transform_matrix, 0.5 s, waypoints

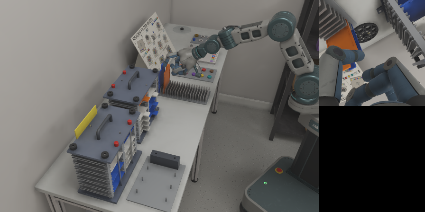R 455 -663 199, 36 -68 -64, 53 -42 74, 42, tips 0 -33 158, -12 0 137, 0 29 158, 23 0 98. Base. Camera 1333 257 951, -52 -59 -62, -75 66 1
matrix: 0.773 0.525 0.356 0.455 0.600 -0.420 -0.681 -0.663 -0.209 0.740 -0.639 0.199; gripper: 0.042; thumb: 0.000 -0.033 0.158; index: -0.012 0.000 0.137; middle: 0.000 0.029 0.158; ring: 0.023 0.000 0.098
base: 0.000 0.000 0.000

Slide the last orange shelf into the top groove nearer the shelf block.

matrix: -0.029 0.952 0.304 0.410 0.811 0.200 -0.549 -0.722 -0.584 0.231 -0.779 0.206; gripper: 0.043; index: -0.015 0.000 0.135
